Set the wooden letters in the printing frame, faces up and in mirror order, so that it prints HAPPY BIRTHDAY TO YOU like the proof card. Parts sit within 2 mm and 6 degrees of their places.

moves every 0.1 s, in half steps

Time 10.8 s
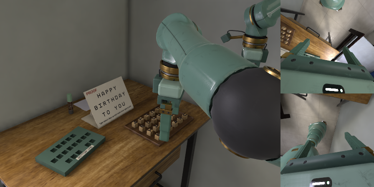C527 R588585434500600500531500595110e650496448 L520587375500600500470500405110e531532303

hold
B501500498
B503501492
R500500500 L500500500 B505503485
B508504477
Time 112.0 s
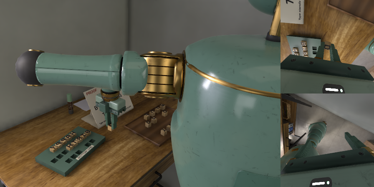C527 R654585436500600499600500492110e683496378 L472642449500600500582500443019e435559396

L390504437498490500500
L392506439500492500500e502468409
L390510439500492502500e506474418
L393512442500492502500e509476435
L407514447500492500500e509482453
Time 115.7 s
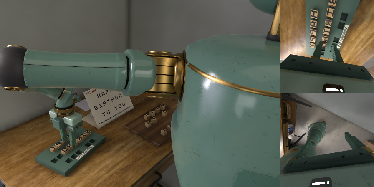C527 R654585436500600499600500492110e682496378 L438646429499600500587501451031e436549371

L599478555500506500500e492524549
L605486556500506500500e491526565
L607494556500506500500e494532582
L609498557500506498500
L609498559500508498500
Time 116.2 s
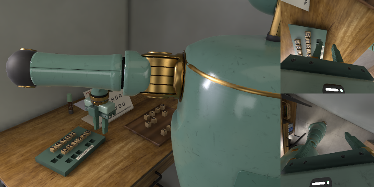C527 R654585436500600499600500492110e682496378 L468642446500600500584500446031e434557390

L607498556500508500500
L607498556500506500500
L607498556500506500500
L607498558500508500500
L607500556500508498500e560524610
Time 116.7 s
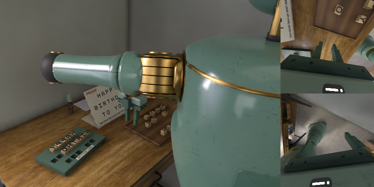C527 R654585436500600499600500492110e682496378 L498642462499600500580500440031e442568419

L607500556500506498500e567520603
L607500556502506500500
L609504557500508500500
L609506559500508498500
L607510558502508498500
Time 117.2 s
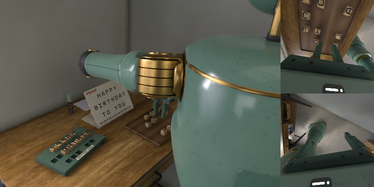C527 R654585436500600499600500492110e682496378 L527644477500600499576500435031e464573445

L605514556502506498500
L593516547502506500500
L574516539
L544516525502504498500
L518518512
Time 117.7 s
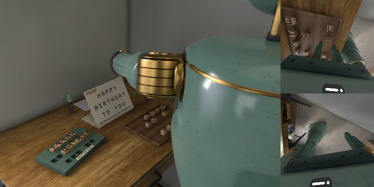C527 R654585436500600499600500492110e682496378 L549647488499600500573500432031e486577457

L503516505
L498514502
L498510500
hold
hold
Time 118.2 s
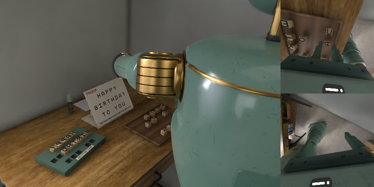C527 R654585436500600499600500492110e682496378 L550651489500600500572500431031e487579457

hold
hold
L500512500
L500526500
L498528500
L498522500
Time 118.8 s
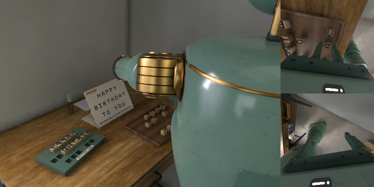C527 R654585436500600499600500492110e682496378 L550656489500600500572500431031e488581456

L500512498
L500504498500500500469
hold
hold
hold
L500498500
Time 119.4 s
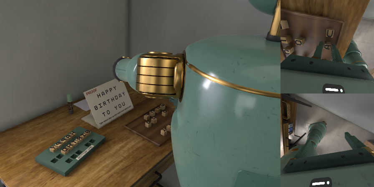C527 R654585436500600499600500492110e682496378 L550657489500600500572500431019e488582456

hold
hold
hold
L500478500
L498458498
L487450491
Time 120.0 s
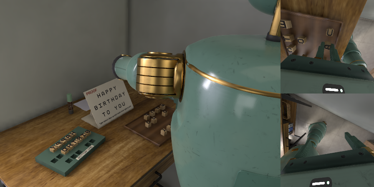C527 R654585436500600499600500492110e682496378 L550653489500600500572500431019e487580456

L473454484498498500500
L443462468498496500500
L414468452500494500500
L396476440500494500500
L389486435498494502500
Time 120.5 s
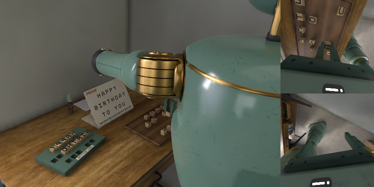C527 R654585436500600499600500492110e682496378 L532643480501600501575500434019e468573448

L389494435498492502500
L389500435498492502500
L389502435498492502500
L389502435498494500500
L387502434498494500500
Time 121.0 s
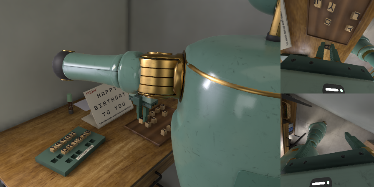C527 R654585436500600499600500492110e683496378 L502642463500600500579500439019e444568423

L387502434500492500500
L388500437500492502500
L390500437498494502500
L390500437498494500500
L390502437500492500500
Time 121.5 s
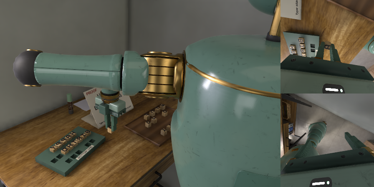C527 R654585436500600499600500492110e682496378 L472642445500600500583500444019e434557391

L390504437500492500500
L390506437500494500500e509470412
L390510437500494500500e513476425
L394512440500492500500e514480440
L405512446500494502500e511484453
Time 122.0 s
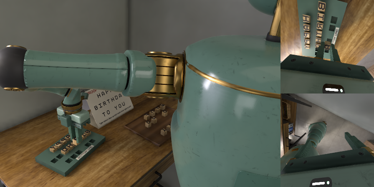C527 R654585436500600499600500492110e682497378 L442644428501600500586499450019e436549368

L423512456500496502500
L452512474
L480512488500498500500
L495512497
L500514500
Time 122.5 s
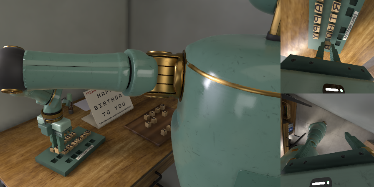C527 R654585436500600499600500492110e683496378 L430647422500600500588500452019e437548365

hold
L500502500
hold
hold
L502508500500500502500
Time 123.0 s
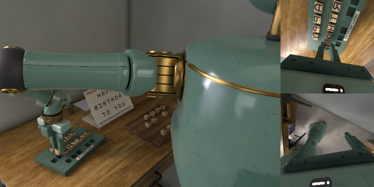C527 R654585436500600499600500492110e682496378 L430649422500600500588500452019e437548366

L502518500
L500518500
L498516500
L500514500
L502512500
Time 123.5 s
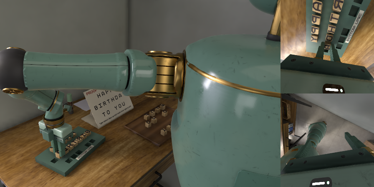C527 R654585436500600500600500492110e682496378 L431653422499600500588501452019e436550368

hold
hold
hold
L500498500
L500500500
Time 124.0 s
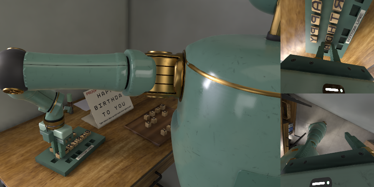C527 R654585436500600499600500492110e682496378 L431654422499600500588500452019e436550369

L500504500
L500508500500500500515
L500506500500500500512
hold
hold
hold
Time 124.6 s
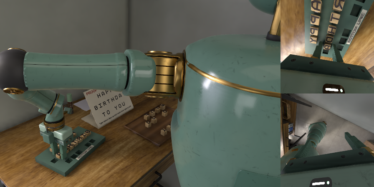C527 R654585436500600499600500492110e682496378 L431655422500600500588500452031e436550370

hold
L500480500
L502462500
L511458506500496500500e506492479
L525462517500490498500
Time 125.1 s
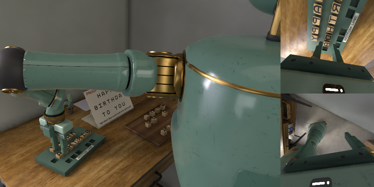C527 R654585436500600499600500492110e682496378 L432648423500600500589501454031e437549366

L553466539500478498500
L580472559498466500500
L596480570498460500500
L601486575500458500500
L603492576500458500500
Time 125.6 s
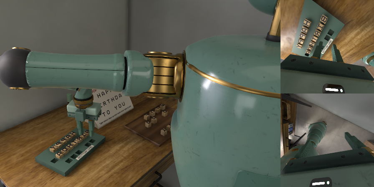C527 R654585436500600499600500492110e682496378 L455642440500600500599500485031e434552377

L603496576500458500500
L603498576500458500500
L603500576500456500500
L603500576500456500500
L605500576502458500500e536528617
